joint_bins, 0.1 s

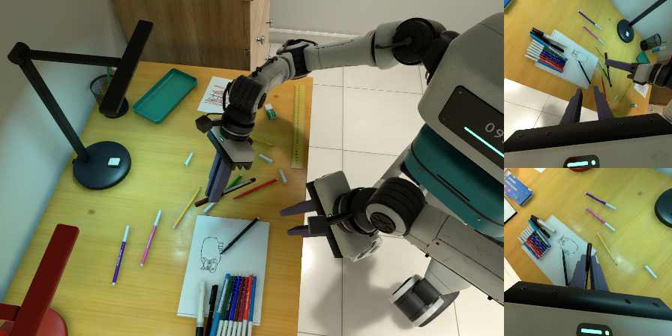R joints 29 53 -16 111 56 -88 41, 529 -335 87, 49 12 -87, -16 -96 -22, 11. L joints 104 12 -94 90 -80 56 -109, 470 -139 196, 16 -52 -84, -19 -85 49, 28. Torso joints 267. Camera 725 67 873, -33 -43 -84, -79 61 0

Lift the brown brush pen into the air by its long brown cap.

133 121 127 130 122 123 148 0 117 127 125 128 114 107 128 54 128
